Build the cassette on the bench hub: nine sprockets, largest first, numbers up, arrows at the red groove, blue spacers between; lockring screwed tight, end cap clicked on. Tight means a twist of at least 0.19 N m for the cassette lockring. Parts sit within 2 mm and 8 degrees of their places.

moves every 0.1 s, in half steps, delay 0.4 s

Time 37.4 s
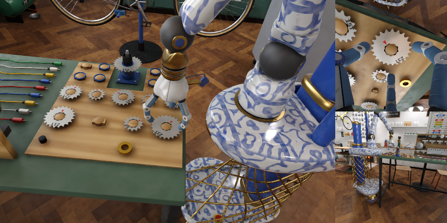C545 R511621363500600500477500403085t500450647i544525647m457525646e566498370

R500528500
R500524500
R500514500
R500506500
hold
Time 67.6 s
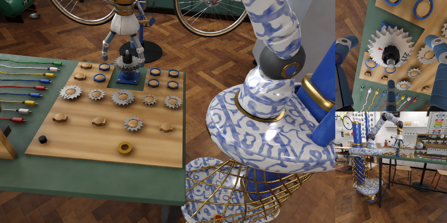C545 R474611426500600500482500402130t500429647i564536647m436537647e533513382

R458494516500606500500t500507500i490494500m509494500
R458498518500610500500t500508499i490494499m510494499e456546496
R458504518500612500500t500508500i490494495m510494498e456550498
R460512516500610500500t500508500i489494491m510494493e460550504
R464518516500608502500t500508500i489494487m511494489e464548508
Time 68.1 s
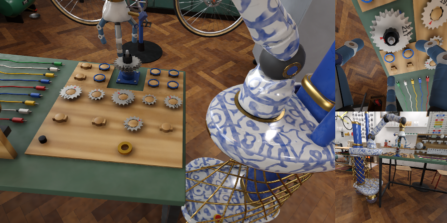C545 R466602429500600500420500441099t500439647i548527647m451529647e526518379

R468524514500602502500t500510496i496498494m509495488e468546506
R472532512500594502500t500511492i497498495m504498494e472544506
R478538510500586502500t500512489m502499497e476540504
R484544508500570502500t500510493i498499498m502499498
R488552504500542502500t500505500i495498497m505497497
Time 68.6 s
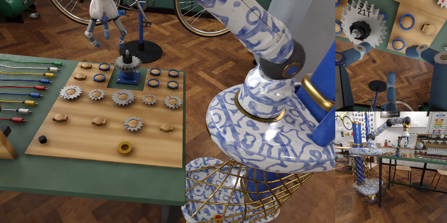C545 R455604433501600500407501536064t500452647i530517638m467519640e515532379

R490554504500520500500t500498501i500500499m500500499
R496550502t500500496i501501500m499501501
R498538500t500500498i500499500m501500500
R500518500t500499500i501501501m499501501
Rt500501499m499500500
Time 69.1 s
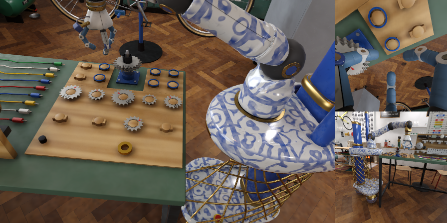C545 R450613436500600500449500586047t500468636i527515633m473515632e509542381

Rt500502497
hold
R500506500
R502520502
R504534502
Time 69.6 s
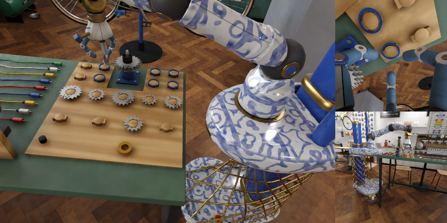C545 R449623436501600500453500588047t500467635i527516633m473515632e507546381

R504542502
R502538500
R502526500
R500512500500500502500e496510494
R500504500e498506494
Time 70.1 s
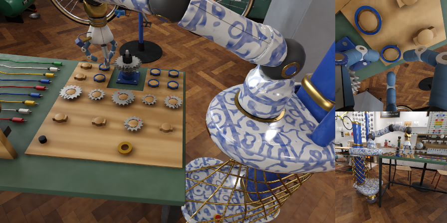C545 R449628436500600500453500588046t500469633i527516633m473515632e507547381

hold
hold
Rt500501500i498498500m502499500
Rt500506500i493496500m507496500
R500500500t500510500i496497500m509495500
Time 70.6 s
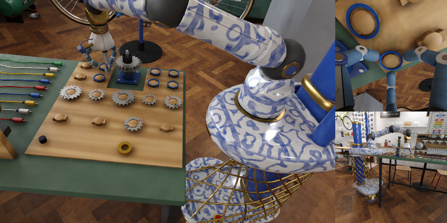C545 R449633436500600500453500588046t500469633i527516633m473515632e505550381

Rt500506500i496497500m504498500
Rt500500499i498498499m501500499
Rt500501498i495497497m503498498
R500502500t500502498i494496497m504498498
R502486500i494497497m504498498
R502468500500498500500
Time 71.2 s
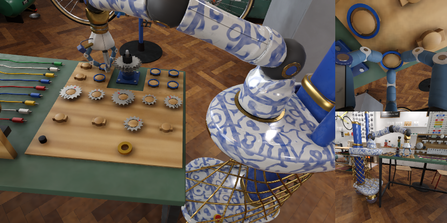C545 R449632436500600500453500588036t500475633i523514633m478513633e506550381

R500454500500482500500t500504498i494497497m505497497
R498450500500460500500i493497497m506497497
R500450500500438500500t500505498i492496496m507497496
R500450500500422500500
R502450500500410500500e514472510
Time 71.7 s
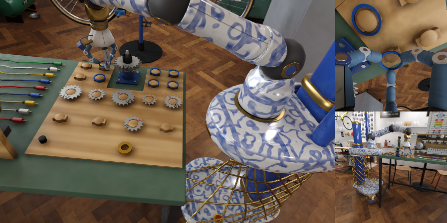C545 R450629436500600500453500588036t500474632i523513633m478512632e506548380

R504450498500404500500
R508452496500398500500
R514454494500392500500
R522460490500390500500e528458498
R530468486502390500500
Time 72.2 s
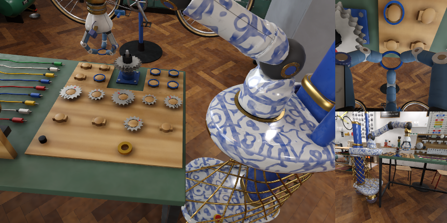C545 R450615436500600500408500539036t500474633i523513633m478513632e510540383

R538478484502392500500
R542486482500396500500
R544494482500402498500
R544500482500410498500e538462494
R546504480500422498500e538464492
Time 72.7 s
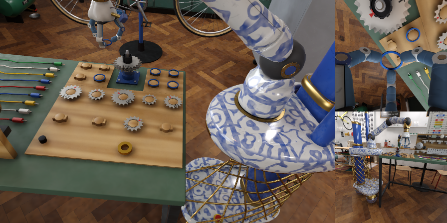C545 R455605434499600500417500444036t500474633i523513633m478513632e517529383

R546504480500436500500e538466494
R542502482500460500500i491497496m507496497
R538502484
R524502490
hold
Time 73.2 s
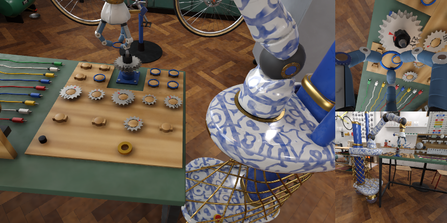C545 R466604430500600500478500402036t500474633i523513633m478513632e528517383

hold
hold
R500508500502500494500
R498518500506500490500
R496524498510500484500
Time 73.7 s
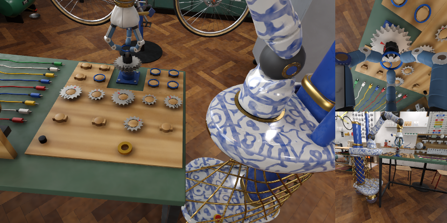C545 R474605426499600500496500400036t500474632i522513633m478513633e534511381

R496526498510500480500
R496520498510500482500
R498514498508500486500
R502506500
R502504502
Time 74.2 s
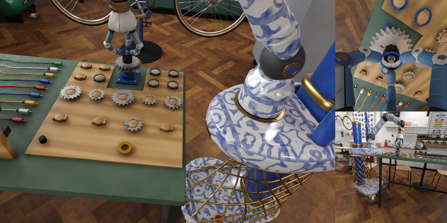C545 R473609426509600505496505400036t500474632i522513633m478513633e530515380

R504502504
R506500502m508496495
R504500502494500510500
R504500502490500520500
R504502502488500524500
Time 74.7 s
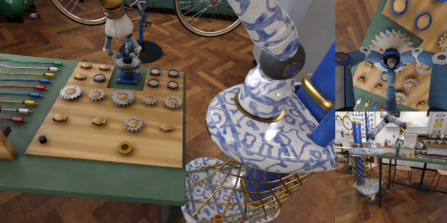C545 R473611426517598509496510401036t500474632i522513633m478513633e525520378

R502504502490500520500
R500510500494500512500
R500516500
R500518500498500502500
R500516500
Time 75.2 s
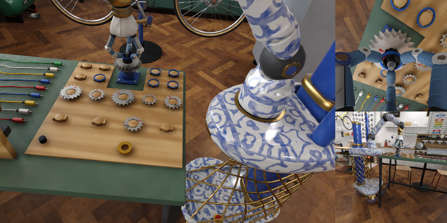C545 R474612426505600503496503400036t500474632i522514633m478513633e530515380

R500514500
R500512500
R500508500
hold
hold
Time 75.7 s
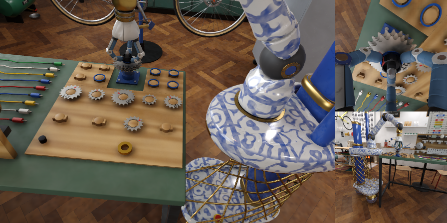C545 R474616426500600500496500400036t500474633i522514633m478513632e531514382

Rt500503498i494497497m506497497
R500498500t500501499i498499499m502499499
R500496500t500499500i501500500m499500500
R500492500i501501500m499501500
R500478500t500498500i502501500m498501500
R500466500t500495500i505503500m496503500e510492492
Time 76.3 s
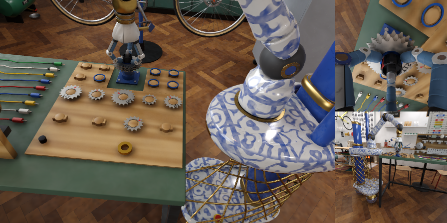C545 R474618426500600500496500400036t500474632i522514633m478513632e530515383

R500474500i504502500m496502500
hold
hold
hold
Ri501500500
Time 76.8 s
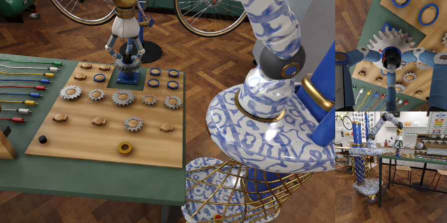C545 R474613426500600500496500400041t500472632i524515633m476514632e531514382

Rt500494505i506503505m494503505
Rt500480513i519510513m481511513
Rt500461514i529516514m471517514
Rt500460508i533519508m467519508
Rt500472501m478513502
Rt500486499i515509499m485509499
hold
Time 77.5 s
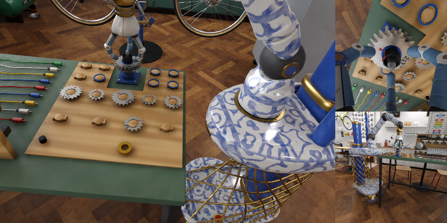C545 R474612426500600500496500400074t500455643i539523643m461522642e532514382

hold
R500474494t500506500i498499500m503498500
R500452486500494500500t500512500i492496500m508495500
R502448462500474500500t500511499i490494499m510494499
R502460436500454500500t500509499i492495499m509495499
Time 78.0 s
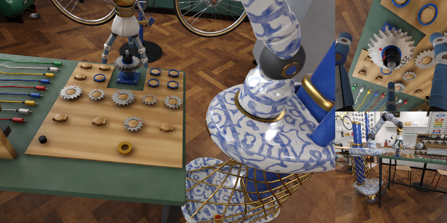C545 R474612426500600500496500400142t500418647i571541647m429541647e532514382

R502478418500438500500t500506499i492495499m510495499
R502496414500432498500t500505500i490494500m511494500
R500514416500430498500t500505500i490494500m511493500
R502532420500434500500t500506500i489494500m511493500e508498480
R502550432500450500500t500507500i490494500m511493500e494504478
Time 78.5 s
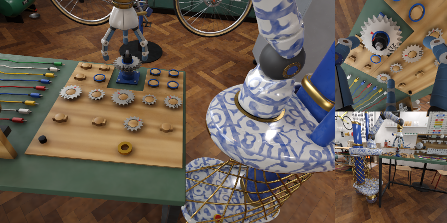C545 R474602416499600500519500402120t500432647i560534647m442534646e538509379

R502564448500470500500t500508500i490494500m510494500e482512482
R500564470498486500500t500509500i491495500m505498500
R502550488t500509500i496498500m504498500
R502526498t500509500i497498500
Rt500500501i499499500m501499500
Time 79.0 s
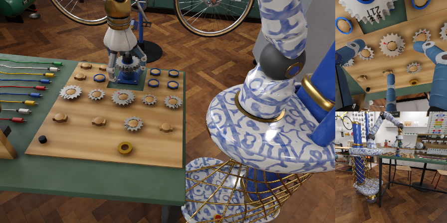C545 R474608397500600501566500425092t500441646i546526647m457525646e542507375

R500500500t500503500i493496499m506496500
Ri499500500m500500501
Rt500505499m499501500
R500504502t500504500
R498518502
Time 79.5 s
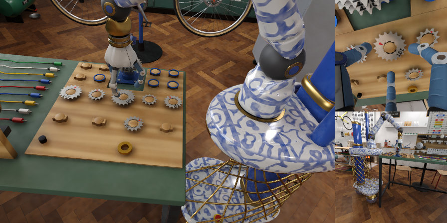C545 R474619393500600500570500429074t500452647i538521647m463521646e538510373

R496532500
R498540500
R500540500
R500528500
R500516500
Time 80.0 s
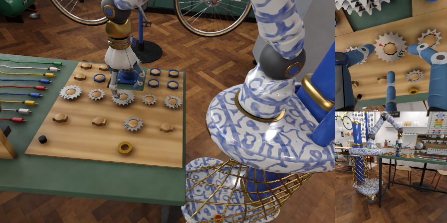C545 R474622394500600500570500429069t500457647i537521647m463521646e537510373

R500506500
hold
hold
Rt500504500i497498500
Rt500505500i496497500
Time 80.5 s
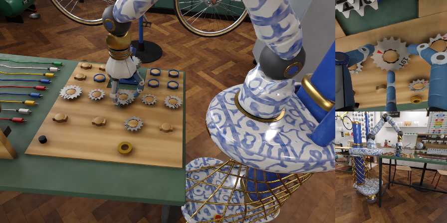C545 R474629394500600500570500429069t500458647i537521647m463522646e532514374

Rt500505500
Rt500505500i496497500
Rt500505500i496497500
Rt500501500i496498500
Rt500502499i498499500m502499500
Rt500506498i494496498m506496499
Rt500510497i489494497m510494498
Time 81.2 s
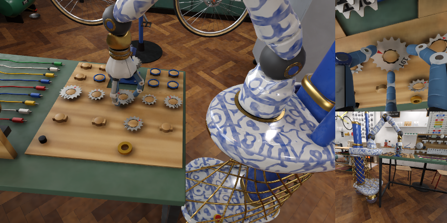C545 R474629394500600500570500429065t500462647i535520647m463522646e532514374

Rt500511498i488493497m511494498
R500496498
R500480498
R500454502500506500500
R500426508500522500500e534476492
R500414516500540500500
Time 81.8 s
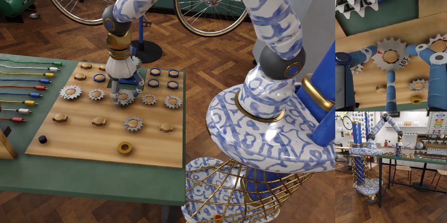C545 R474629394500600500570500429062t500463646i534520646m465520646e532514374

R500414534500554500500
R498424556500564498500
R498442576500570498500
R498462588500570498500
R500480594500562500500
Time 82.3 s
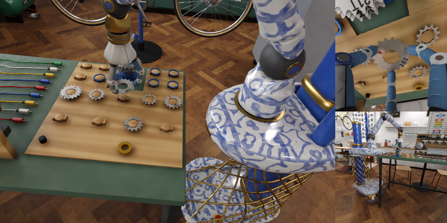C545 R474615395500600500559500419062t500464647i534521647m465521646e539509373

R500492590500548500500e472518520
R500498572500526500500
R500500550
R500500526
hold
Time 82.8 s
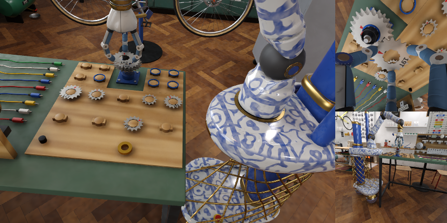C545 R474602412500600500507500400062t500464647i534521647m465521646e539508377

hold
hold
hold
R500504500502500498500
R500510500502502494500
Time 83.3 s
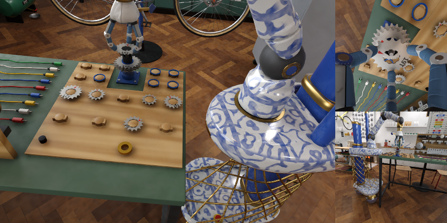C545 R474601426500600500491500400062t500464647i534521647m465521646e535511381

R498512500502502494500
R498512500504500494500
R498510498504500492500
R496510498504500490500
R494512498504500492500
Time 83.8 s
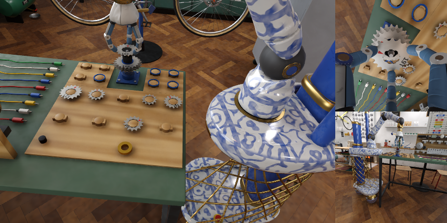C545 R474602426502600501490501400062t500464647i534521647m465521646e534512381

R496512498504500492500
R498510498504500492500
R498510500
R504508502500500498500
R508502504
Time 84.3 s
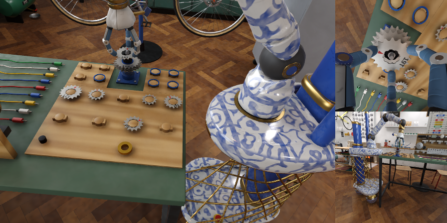C545 R473606426510599504490505401062t500464647i534521647m465521646e530515379

R508500504498500506500
R506502502494500516500
R506504502492500518500
R504504502492500516500
R500506500496500510500
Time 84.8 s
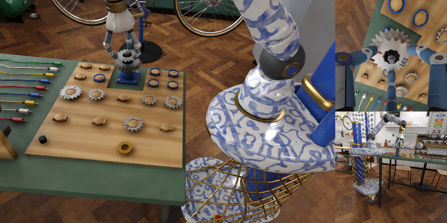C545 R474608426512599505490507401062t500464647i534521647m465521646e528517379

R500508500498500504500
R500510500
R500512500
R500512500
R500512500
